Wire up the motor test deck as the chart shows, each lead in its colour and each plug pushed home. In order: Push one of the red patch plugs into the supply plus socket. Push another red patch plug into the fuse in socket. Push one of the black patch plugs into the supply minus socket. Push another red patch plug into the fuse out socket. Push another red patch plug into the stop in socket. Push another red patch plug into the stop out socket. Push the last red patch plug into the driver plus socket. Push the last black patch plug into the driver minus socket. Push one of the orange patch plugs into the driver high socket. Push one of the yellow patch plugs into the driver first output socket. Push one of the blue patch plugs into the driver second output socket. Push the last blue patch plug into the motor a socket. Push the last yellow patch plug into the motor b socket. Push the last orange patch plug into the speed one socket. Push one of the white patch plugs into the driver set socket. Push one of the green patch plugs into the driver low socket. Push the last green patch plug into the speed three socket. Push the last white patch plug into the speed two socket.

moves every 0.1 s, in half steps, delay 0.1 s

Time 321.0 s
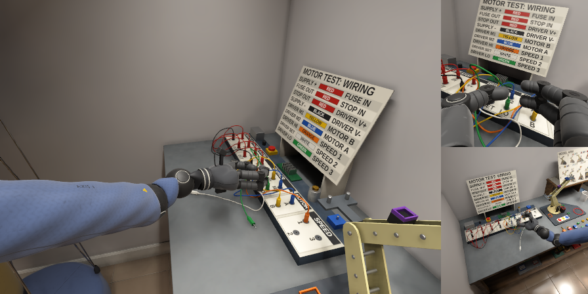C528 R530601399586520546550482415019t500479658i515520660m485520660e427525271

R490496474438482524500e527406458
R491498471438478524500e526412468
R491504467439474526500e530420482
R489510466442472529500
R489516466445470530500
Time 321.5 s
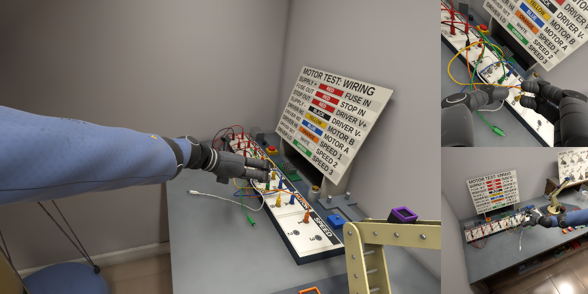C528 R528602392573556538567451444019t500479658i515520660m485520660e435503262

R491518467448468531500
R492522469448464533500
R493524471451462534500e555468558
R492528473454462535500e560472573
R493530477456460536500e561480586
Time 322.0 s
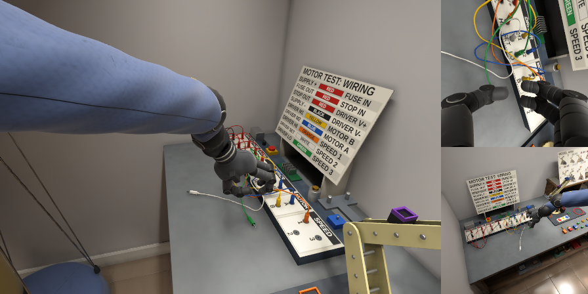C528 R526609383550583526587452486019t500479658i515520660m485520660e444492268

R495530481461458539500e561488597
R494532485465460537500e557494602
R495530491475470529500e545502590
R495528498483480522500
hold
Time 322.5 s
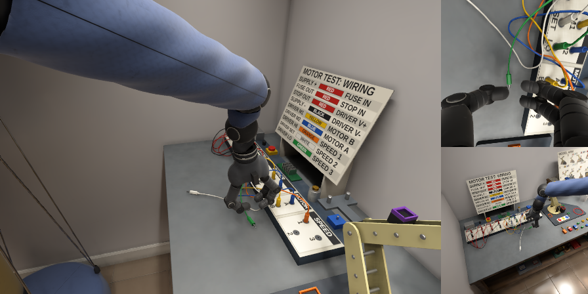C528 R524619377516599506593483534019t500479658i515520660m485520660e456488288

R496504501
R496498501498500501500
hold
R497498503
R495512508499498503500
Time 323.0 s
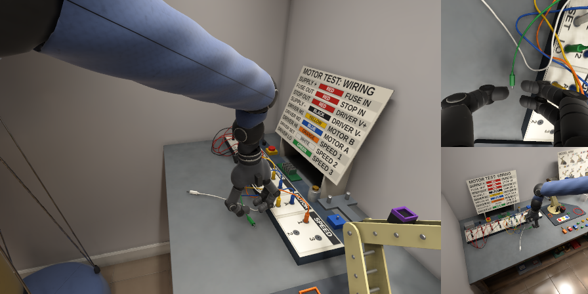C528 R523621377511599503592489538019t500479658i515520660m485520660e458489293

R491526516498494505500
R488536520498494505500
R489538517499494503500
R493532509
R495526504
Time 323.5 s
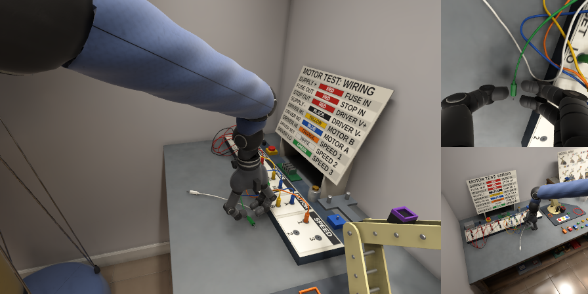C528 R522629380507600502590493542019t500479658i515520660m485520660e459493299

R496522501
R498518501
hold
hold
Rt500503501i500496500m500496500
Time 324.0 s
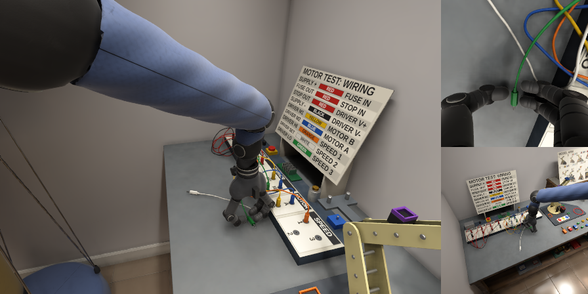C528 R521635381507600502590493543018t500479658i515520660m485520660e459497301

Rt500504501i500495500m500495500
Rt500504501
Rt500503501i500495500m500495500
Rt500503500i500495500m500495500
Ri500495500m500495500
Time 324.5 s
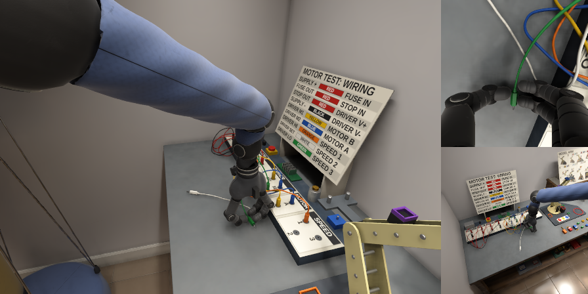C528 R521635381507600502590493543009t500483658i515515660m485515660e459497301

Rt500500501i500495500m500499500
Rt500498501i500495500m500501500
Rt500498500i500494499
Ri500494499
R496500500i500494499
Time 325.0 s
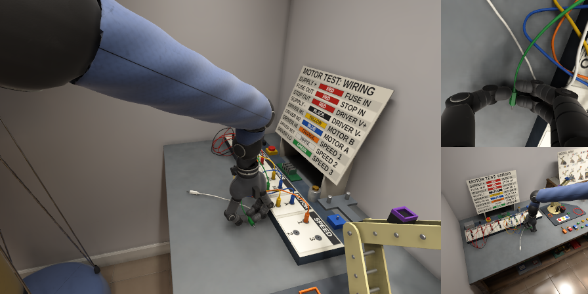C528 R522635381507600502590493543006t500483658i515509661m485514660e459497301

Rt500500501i500498500m500499500
Rt500503500i500499499m500497499
Rt500504499i500498498
Rm500496498
hold
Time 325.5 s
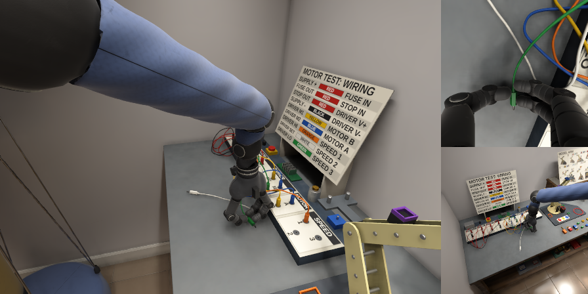C528 R521635381507600502590493543005t500483658i515507661m485514660e459497301

hold
R498490501
R498482501502500499500e500492496
R501470497513496495500t500503499e492484462
R504462494527490492500
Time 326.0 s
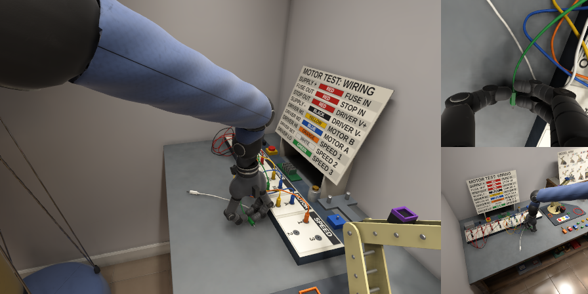C528 R521634381507600502590493543003t500484658i515507660m485512660e459496300

R506462489545488489500t500503499i500497498
R509466490560490490500
R514470486568494493500t500504499i500496498m500497499
R518468486571500496500t500504498
R523470482572510502500t500505498i500495498m500496499e441534435
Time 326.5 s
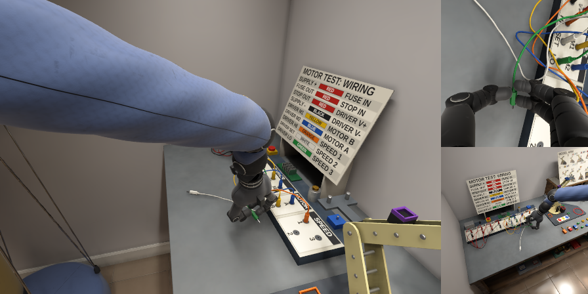C528 R524626380512593535586472543003t500484658i515507660m485512660e447495274

R526470479570518509500m500495498
R530468478566524515500t500506497i500494497
R529472476560530517500i500493496m500494497
R533472474557538519500t500507497
R532476473553544520500
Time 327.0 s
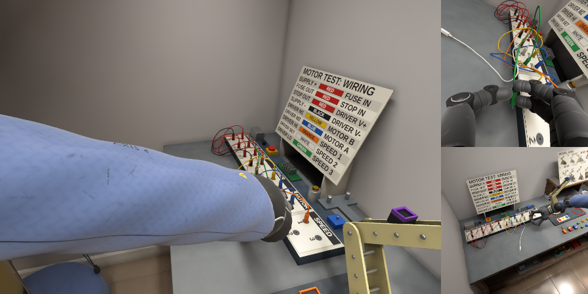C528 R532617376516557581594465506002t500485658i515507661m485512660e434505262

R530478473546548519500t500508496i500492496m500493497e443568486
R530480478540550515500m500493496e441564486
R531480480537554512500t500509495i500491495m500492496e436568488
R529486480533558509500e432576496
R528486478530562501500e431578505
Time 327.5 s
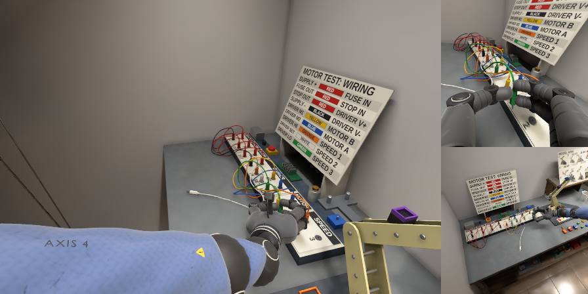C528 R542611369544530585590488458001t500485658i515507661m485512660e419520256

R528488478526566496500t500511494i500490494m500491495e434586519
R527490481524568489500e438596539
R527490481519570482500e445606562
R533496474512560482500t500512493i500489493m500490494e463598576
R543500468509548484500e484580581
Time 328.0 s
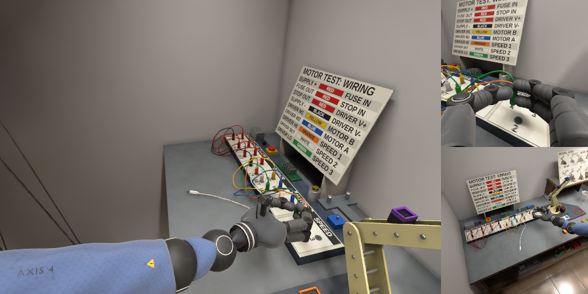C528 R552608362584512553554499416001t500486658i515506661m485512660e404540261

R546514465504532488500
R539530472502516493500t500513492i500489493m500488494
R523528481
hold
Rt500515491i500487492m500487493
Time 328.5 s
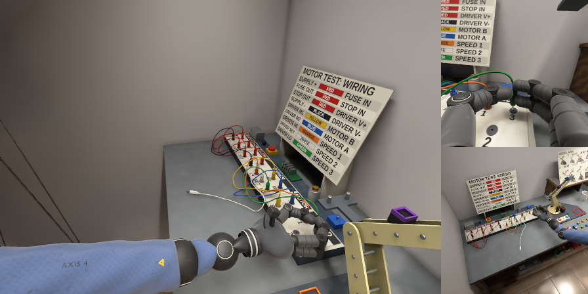C528 R562613354594503533533499406000t500486659i515506661m485512661e402552275

R496494501
hold
Rt500516490i500486491m500486492
hold
Rt500517489i500485491m500485491
R498494501t500515491i500487492m500487493
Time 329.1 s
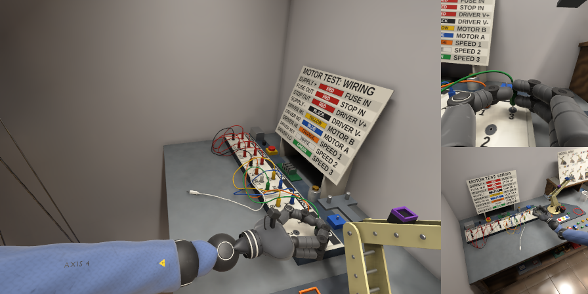C528 R562613354595503532532499405000t500486659i515506661m485512661e402552276

Rt500512493i500489494m500489494
R498496501
hold
R501498502
R510502505
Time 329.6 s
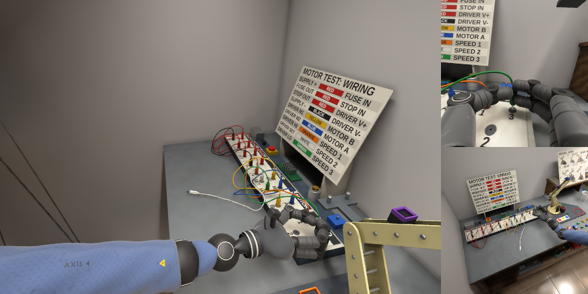C528 R563613354595503532532499405000t500486659i515505661m485511661e402552276

R516508509
R513510506
R503510503
R497508499
R496506501
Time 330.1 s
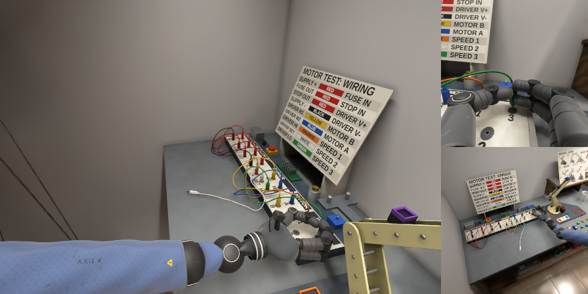C528 R566616355595503532532499405000t500486659i515505661m485511661e404554280

R496504501
Rt500513492i500489493m500489494
Rt500515491i500488492m500487493
Rt500516490i500486491m500486492
Rt500517489i500485490m500485491
R498506501
R498510501
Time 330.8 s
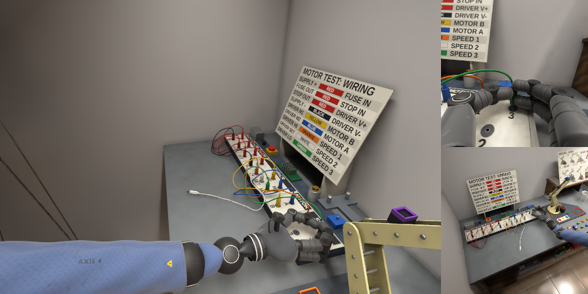C528 R565617355595503532532499405000t500486659i515505661m485511661e404554281

R496514501
R496516501e508504516
R496520501
R498522501
R496528501
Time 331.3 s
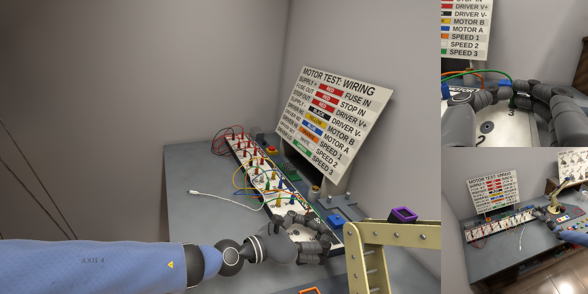C528 R565619355595503532532499405000t500486659i515505661m485511661e405555283

R499524503
hold
hold
R498512501
R496500501500500500500i500486491
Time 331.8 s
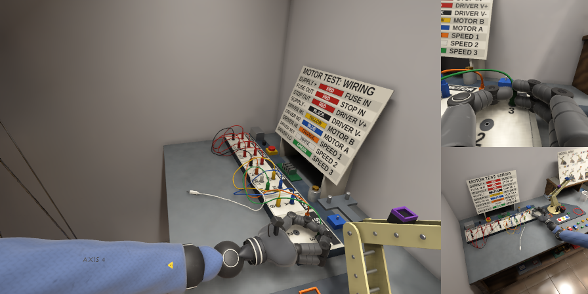C528 R565620355595502532532499405000t500486659i515505661m485511661e405555284

R498498501t500512492i500492494m500490494
R499496503t500502497i500505497m500500497
R497494503t500494500i500512499m500507499
R496490501t500493501i500513500m500508500
R489482498t500492501i500511501m500508501
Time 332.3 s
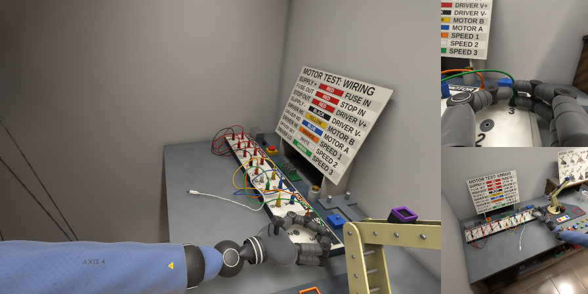C528 R565620355595503532532500405003t500485658i515510659m485513659e404555283

R479472495t500497500i500505501m500504501
R467462493t500499499i500503500
R464456490i500501500
R462452489e486476452
R462458491
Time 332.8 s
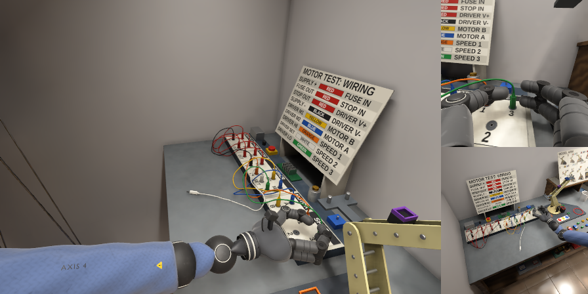C528 R561614353595503532532500405019t500479658i515520660m485520660e400552274

R476472494t500500501
R489488500
hold
hold
R490484506505498507500
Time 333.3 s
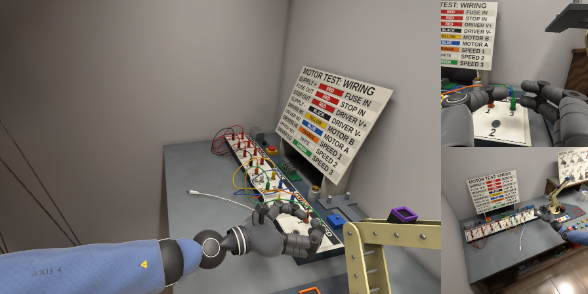C528 R555608352595503532532500405019t500478659i515520660m485520660e398549268

R478472515509496518500
R454464535508486531500
R429472555498472539500e511412417
R417480562477462530500e523400420
R417490564462454513500e530408439
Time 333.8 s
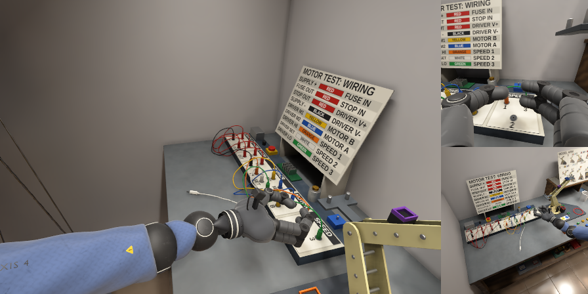C528 R547603359589519541540510409019t500479659i515520660m485520660e398538255

R422498560454450496500
R433498554453448488500
R439502547452450482500
R444500543455452477500
R444502543456452474500
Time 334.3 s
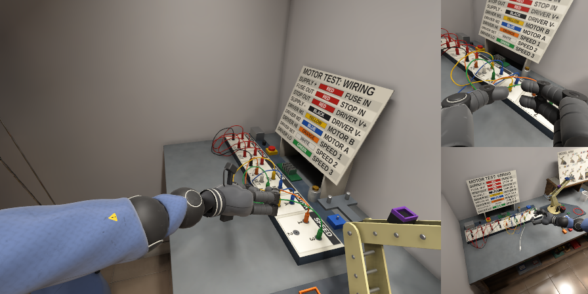C528 R528603373569537562571476434019t500479659i515520660m485520660e404521245

R449502539455454472500
R452502538456454470500
R456502536458454469500e529470502
R457504534460454468500e530474506
R459504533462454468500e526478507
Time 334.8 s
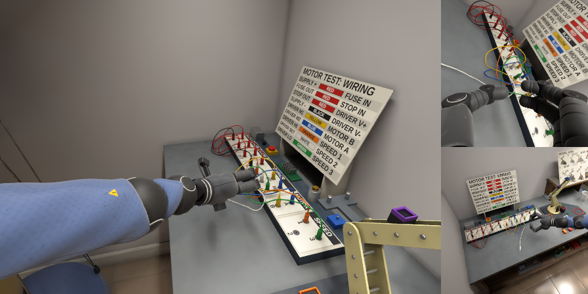C528 R514604383554547570576438483019t500479659i515520660m485520660e410513244

R459504533462454468500e524480508
R462502530461456466500
R464504529463454465500
R464504529463454465500
R468504527464454467500
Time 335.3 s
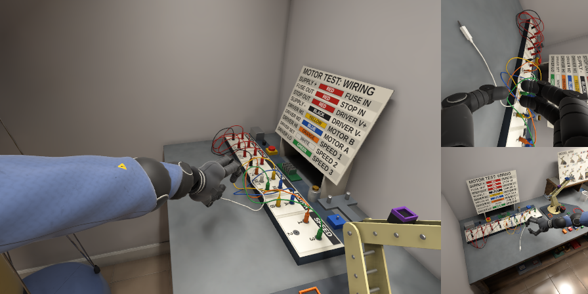C528 R504606391542556572549420534019t500479659i515520660m485520660e416508246

R469504525466454466500
R469504525466452466500
R469504525466452468500
R471504524466450468500e534482521
R472504522468450467500
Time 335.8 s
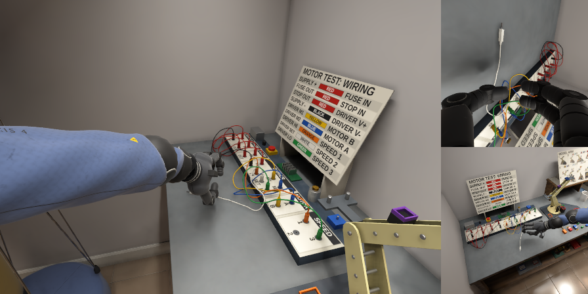C528 R495609398531566569501428569019t500479659i515520660m485520660e422506250

R476504520469450469500
R474504521470448471500
R476502520470446471500
R476504520470446471500
R477504518470446471500
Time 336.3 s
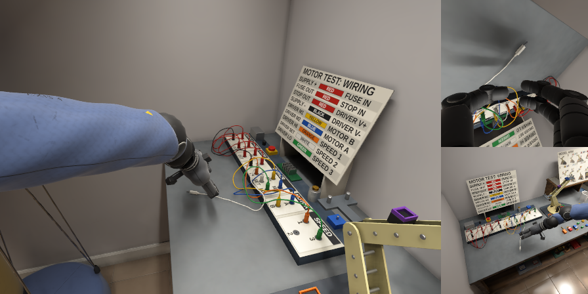C528 R489611402522576562449455573019t500479659i515520660m485520660e430502256

R479504517470446473500e540484538
R479504519471444475500
R480504516472444477500
R480504514472444478500
R480504516472442478500
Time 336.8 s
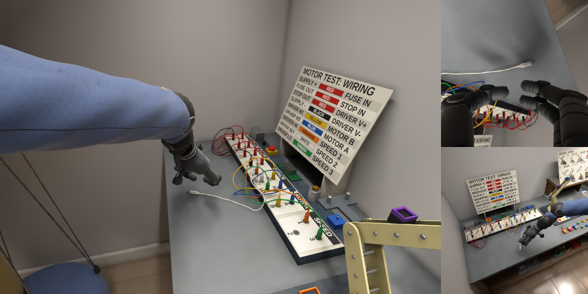C528 R483613406514585550411489544019t500479659i515520660m485520660e439499266

R482504515473440480500
R483506513472440483500
R485504512474440482500e545478560
R486504514475440484500e543478563
R485504512473438487500
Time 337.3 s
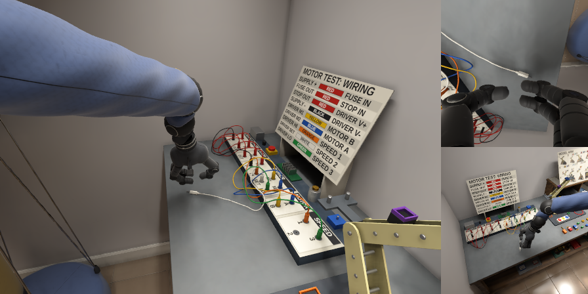C528 R479616409508593536401512491019t500479659i515520660m485520660e449496279

R487504511475438490500
R488504509476440492500
R489504511474438493500
R489504511474438495500
R491504510476438499500
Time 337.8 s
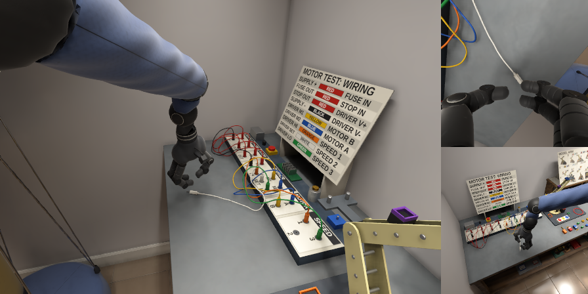C528 R476618411502598518424513437019t500479659i515520660m485520660e459491296

R490504508477438500500e534476581
R492506507479440502500e529480581
R490510506482454503500
R491514505488472502500
R493510505494486500500
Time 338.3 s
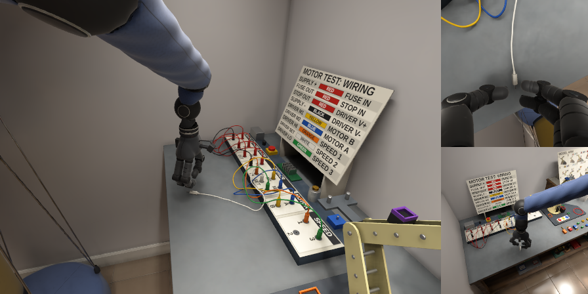C528 R474620412498600500467499406019t500479659i515520660m485520660e466487315

hold
hold
hold
R508510499500498500500
R518524495500496500500
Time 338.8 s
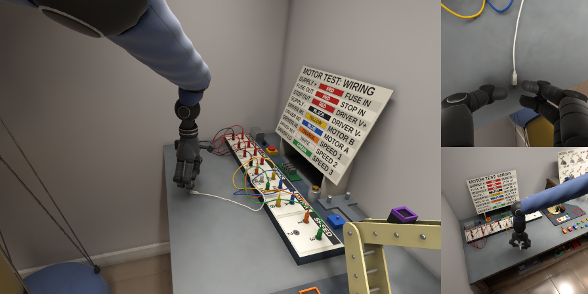C528 R474622412498600497473497404019t500479659i515520660m485520660e466487319

R521534492500496500500
R517536494500496500500
R509536495
R499528498
R498522501
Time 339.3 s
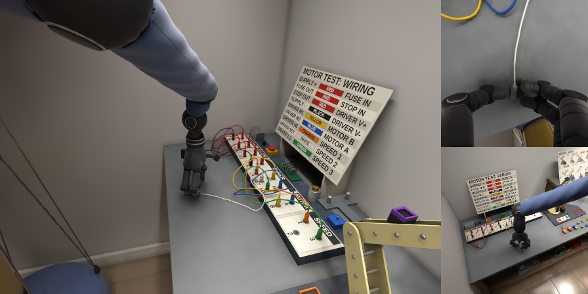C528 R478631411497600497476496403019t500479659i515520660m485520660e465491320

R497516503
R496510501
hold
hold
Rt500504500i500496500m500496500
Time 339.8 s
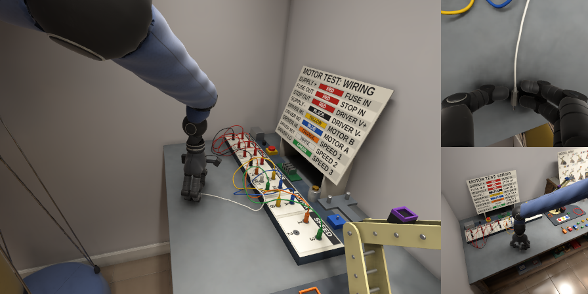C528 R478635411498600497476497403018t500479658i515520660m485520660e465493321

Ri500495500m500495500
Rt500504500i500495500m500495500
Rt500503501i500495500m500495500
Rt500503501i500495500m500495500
Rt500499501i500495500m500498500
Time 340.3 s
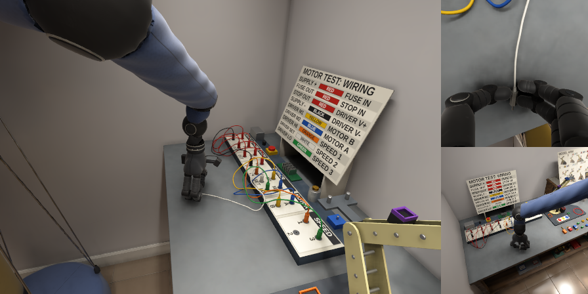C528 R478635411498600497476497403008t500484658i515514660m485514661e465493321

Rt500497500i500495500m500500499
Ri500495500
Ri500495500
Ri500495500
Ri500495500
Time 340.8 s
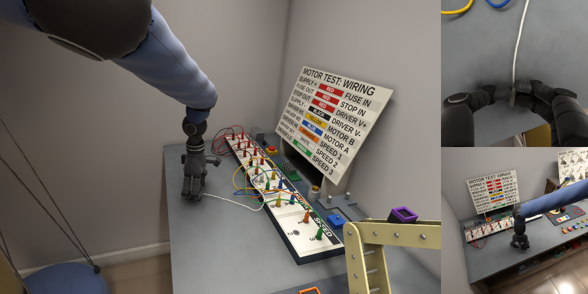C528 R478635411498600497476497403006t500482658i515508660m485514660e465493321

Rt500502500i500499499m500499500
Rt500504499i500499498m500497499
hold
Ri500498499
hold
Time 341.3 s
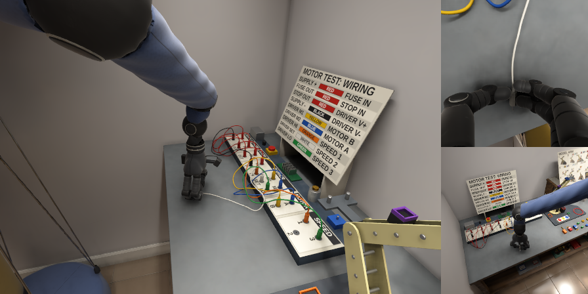C528 R478635411498600497476497403005t500483658i515507660m485513660e465493321

hold
R498492501t500503499
R497482499502502499500
R503472497506512498500
R506466493511526496500t500503500i500497499m500498500
R509470490517544494500t500503499m500497499
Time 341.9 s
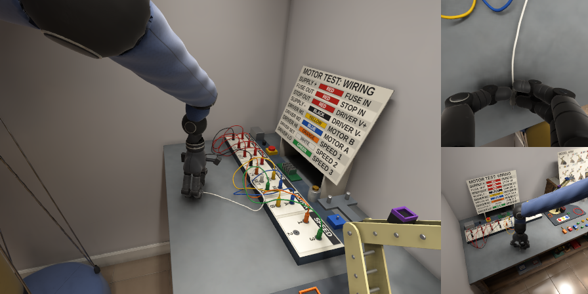C528 R478633411498600498475498403003t500484658i515506660m485512659e465492318

R509476490522556491500t500504499i500496498
R508482488526560494500t500505498i500495498m500496498
R513482489526562496500
R515484488527562498500t500506497i500494497m500495498e463510416
R517482487530562499500m500494498
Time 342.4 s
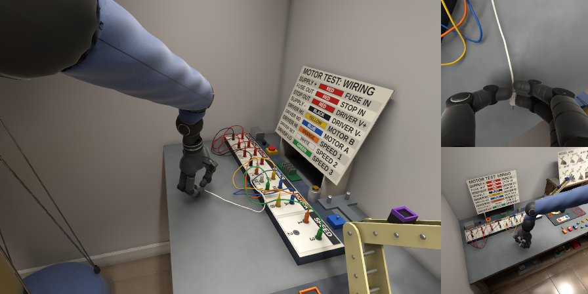C528 R482626408506598516432516429002t500485658i515506661m485512660e458494298

R518482485530560501500t500507496i500493496
R517484483529560504500m500494497
R519484482530560506500t500508496i500493496m500493497
R523484481533560507500t500509496i500492496
R524484480533560507500t500509495m500492496
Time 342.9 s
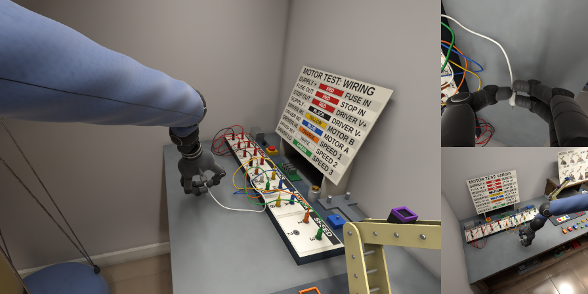C528 R487623405516593532407525475001t500485658i515506661m485511660e448498278

R523484481531558509500
R524484480533558513500t500510494i500491494m500491495
R526486477535556512500e460508451
R525486475535556512500t500511493i500490494e461506455
R527486475535556514500
